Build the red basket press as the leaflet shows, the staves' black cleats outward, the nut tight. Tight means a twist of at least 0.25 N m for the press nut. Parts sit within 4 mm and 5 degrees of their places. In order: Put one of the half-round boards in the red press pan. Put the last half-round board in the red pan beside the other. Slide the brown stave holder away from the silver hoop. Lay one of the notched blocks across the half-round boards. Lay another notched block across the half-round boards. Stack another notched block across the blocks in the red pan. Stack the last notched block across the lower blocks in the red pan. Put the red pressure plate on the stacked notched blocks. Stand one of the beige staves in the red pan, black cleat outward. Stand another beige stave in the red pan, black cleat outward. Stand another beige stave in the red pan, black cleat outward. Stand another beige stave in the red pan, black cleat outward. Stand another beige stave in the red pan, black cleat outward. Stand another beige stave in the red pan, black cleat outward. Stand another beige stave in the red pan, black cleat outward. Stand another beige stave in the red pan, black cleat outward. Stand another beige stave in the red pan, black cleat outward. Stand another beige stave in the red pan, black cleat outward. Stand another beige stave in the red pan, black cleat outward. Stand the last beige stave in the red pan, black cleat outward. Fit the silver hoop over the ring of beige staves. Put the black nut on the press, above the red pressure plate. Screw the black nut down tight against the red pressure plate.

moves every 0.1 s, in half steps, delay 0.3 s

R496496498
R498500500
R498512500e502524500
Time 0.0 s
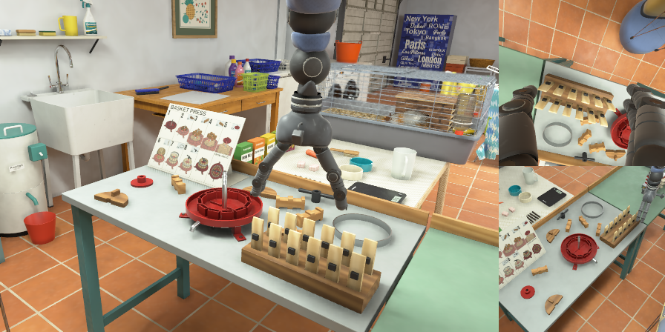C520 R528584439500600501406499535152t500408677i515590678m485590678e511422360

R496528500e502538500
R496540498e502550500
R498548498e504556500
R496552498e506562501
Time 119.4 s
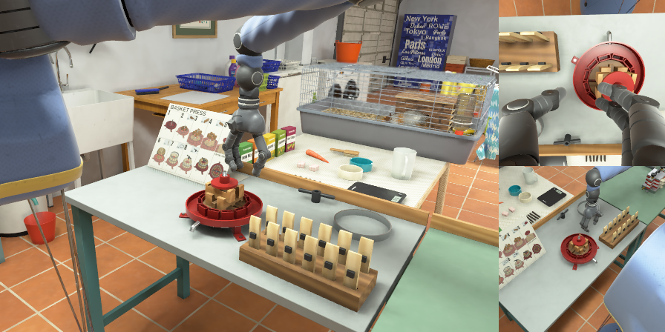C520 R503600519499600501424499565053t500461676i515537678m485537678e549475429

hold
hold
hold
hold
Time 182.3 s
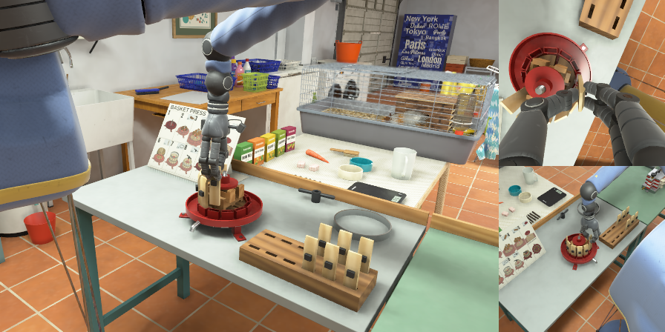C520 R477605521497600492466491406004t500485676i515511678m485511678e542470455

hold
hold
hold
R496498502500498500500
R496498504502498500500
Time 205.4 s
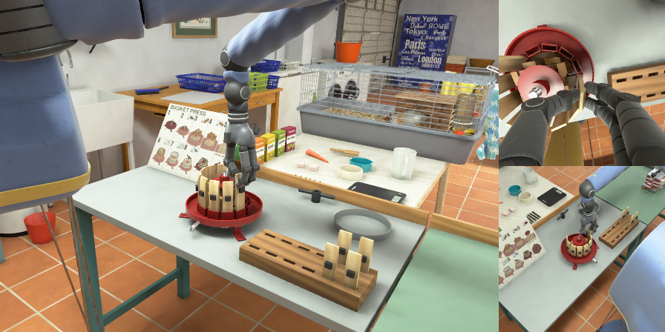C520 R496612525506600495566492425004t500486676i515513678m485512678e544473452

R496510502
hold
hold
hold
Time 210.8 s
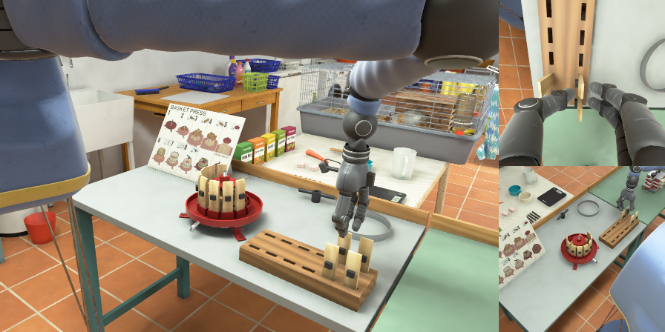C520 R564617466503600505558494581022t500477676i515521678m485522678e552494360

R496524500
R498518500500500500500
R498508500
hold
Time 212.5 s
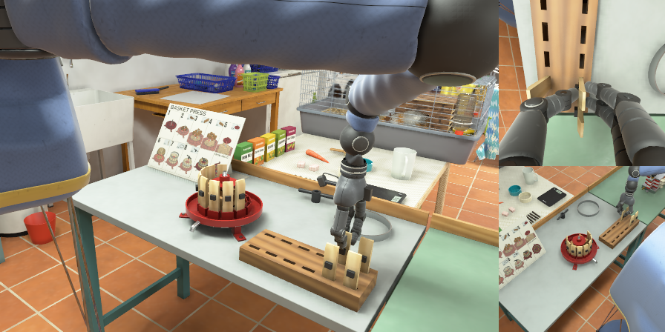C520 R564625466503600505558494581007t500484677i515513679m485514678e553498362

Rt500528486i500478490m500481491
Rm500480491
R498492502
R498478502m500480490e500488498
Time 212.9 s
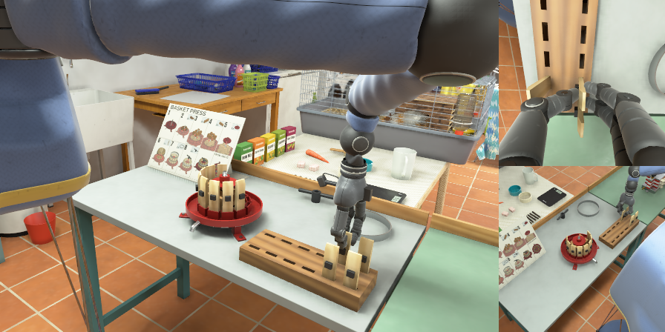C520 R564625466503600505558494581004t500486676i515512678m485513678e553498362

R496458500i500478490e499476494
R494434503500496500500
R491412509500492500500
R482412520498480500500
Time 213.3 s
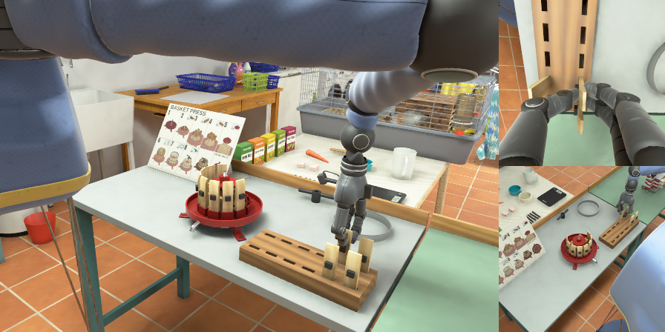C520 R564623466503600505558494581004t500486676i515512678m485513677e553497362

R470424539498460500500
R453446559498440502500e511470551
R444464574500426502500e513474568
R437474580500420500500e512476572
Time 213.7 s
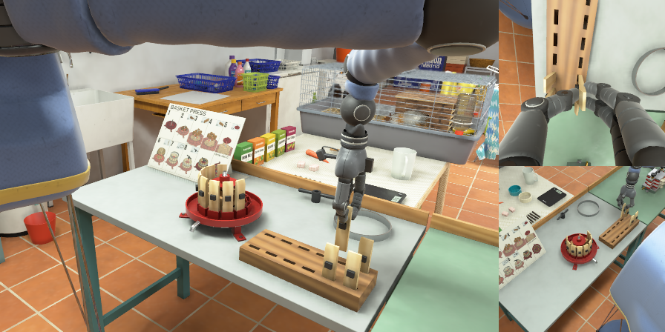C520 R562606469503600505548494587004t500486676i515512678m485513677e552490360

R433478581500414500500e511478582
R433480579500414500500e509482585
R435478581500414502500e506478591
R435480581500414502500
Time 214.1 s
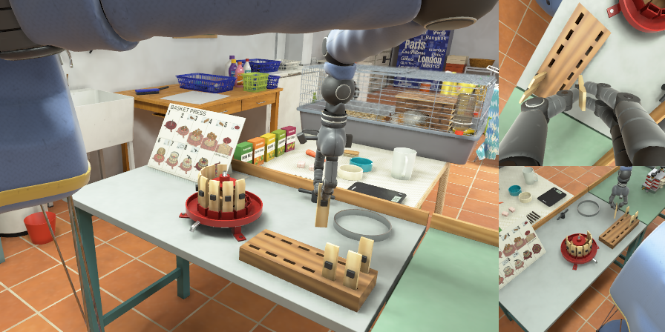C520 R550599484500600505496495600004t500486676i515512678m485513677e555484374

R435480583500414500500
R435478583500414500500
R435478581500416500500e491474600
R433478581502414500500e485470601
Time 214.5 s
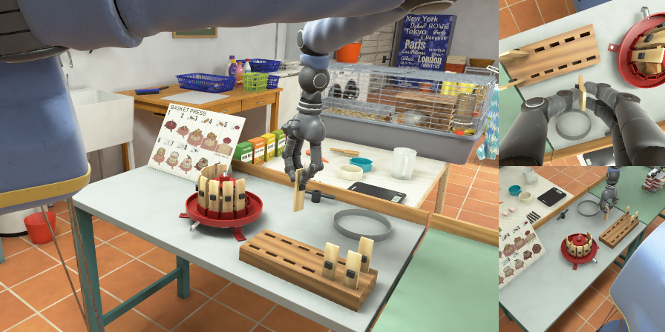C520 R536596501496600504437495577004t500486676i515512678m485513677e556479393

R433478583502414502500e481472603
R433480583502414502500e477476602
R435478581502414500500
R433480581502414500500
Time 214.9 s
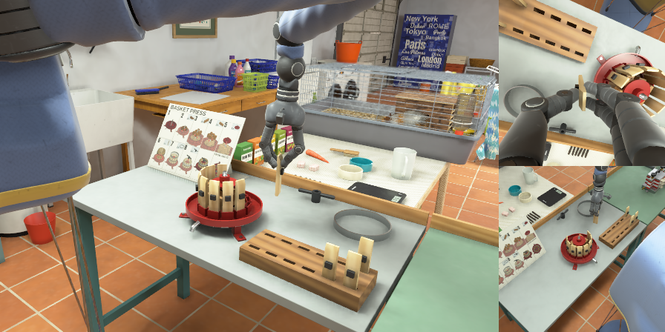C520 R523592518495600501403495525004t500486676i515512678m485513677e554473416

R433480581500414500500
R435480581500414500500e455466604
R433478583502414500500
R437486578502420500500
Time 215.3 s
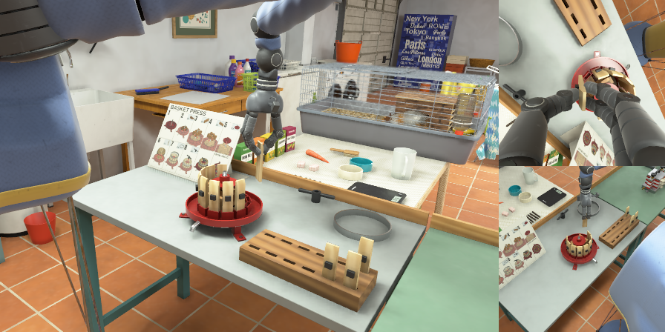C520 R509588535495600498407494463004t500486676i515512678m485513677e548467438

R442502568502428500500
R456528552502444500500
R472560533502464500500e478528552
R486578515502482500500e490544537
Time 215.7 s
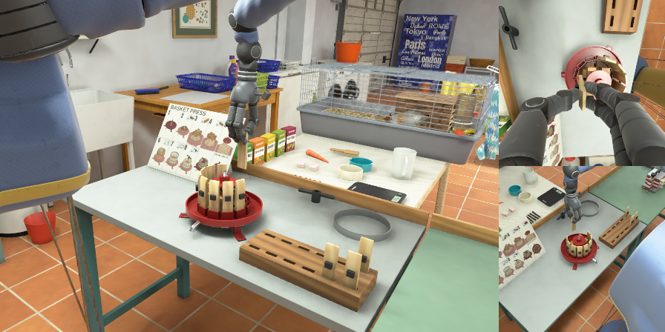C520 R496586552497600496445495417004t500486676i515512678m485513677e537460459

R493576505e499552524
R496558500e502544514
R496532500500500498500e501528510
R496512500
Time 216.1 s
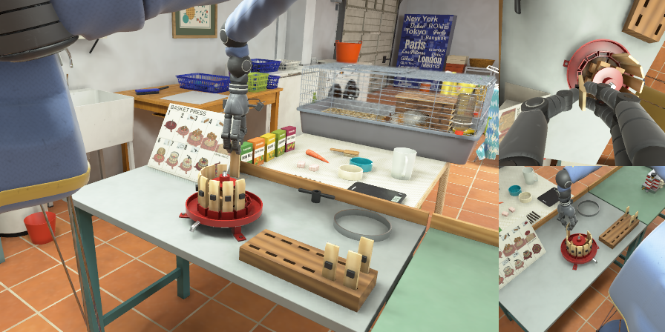C520 R491599558498600495466495406004t500486676i515512678m485513677e532464471

hold
hold
hold
hold
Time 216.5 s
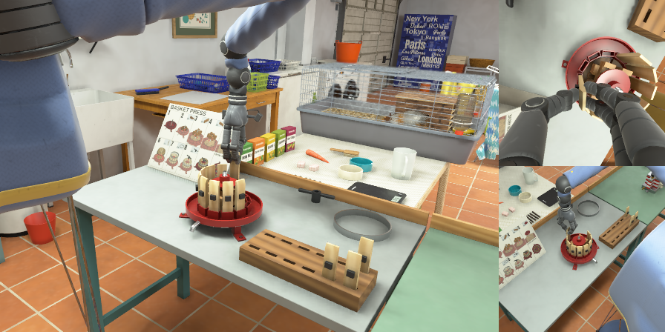C520 R490605558498600495466495406004t500486676i515512678m485513677e532470474

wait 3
R496500502500502500500
R496504502
R496512502500502500500
R496520502
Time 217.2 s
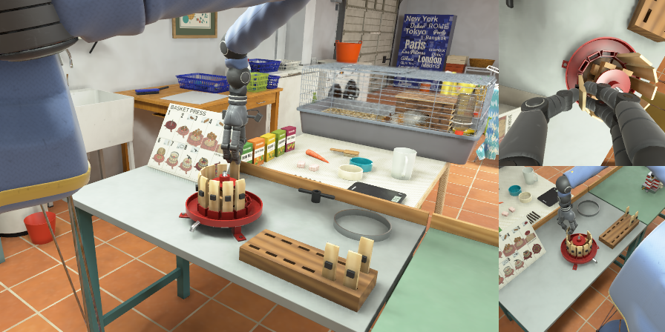C520 R491605558498600495466495406004t500486676i515512678m485513677e532470473

R498526500
R498524500
R498514500
R496504500
